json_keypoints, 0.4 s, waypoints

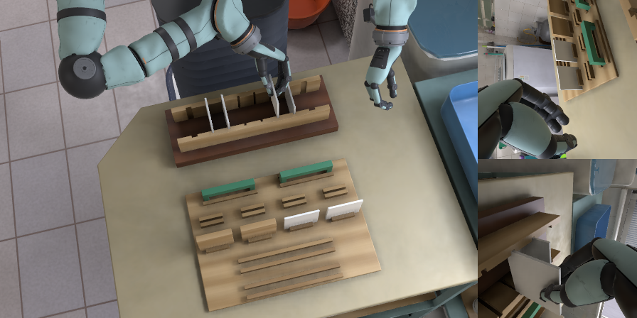R 367 54 123, 69 -9 -72, -4 99 -16, 0, tips 13 34 106, 17 46 105, 4 44 104. L 465 264 167, 41 34 -85, -64 77 0, 12, tips 13 -27 105, 17 -51 105, 4 -52 105. Base. Camera 974 -102 1232, -39 4 -92, 22 97 -5
{"right": {"points": [283.6, 65.0, 209.1, 366.9, 44.0, 124.7, 366.2, 63.8, 121.4], "thumb": [13.4, 33.5, 105.6], "index": [16.7, 45.5, 104.8], "middle": [4.0, 44.0, 104.4]}, "left": {"points": [415.5, 223.1, 268.2, 454.2, 276.5, 166.6, 475.0, 251.6, 166.7], "thumb": [12.5, -26.6, 104.6], "index": [17.5, -51.4, 105.0], "middle": [3.8, -52.0, 104.9]}, "base": [0.0, 0.0, 0.000]}

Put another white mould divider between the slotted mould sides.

{"right": {"points": [285.5, 65.1, 194.5, 368.0, 43.9, 109.4, 367.2, 63.6, 106.1], "thumb": [13.9, 49.2, 100.1], "index": [16.8, 37.3, 101.5], "middle": [4.2, 38.0, 101.2]}, "left": {"points": [415.5, 223.1, 268.2, 454.1, 276.5, 166.6, 475.0, 251.6, 166.7], "thumb": [12.1, -26.9, 104.7], "index": [17.4, -51.3, 105.0], "middle": [3.9, -52.1, 104.9]}}
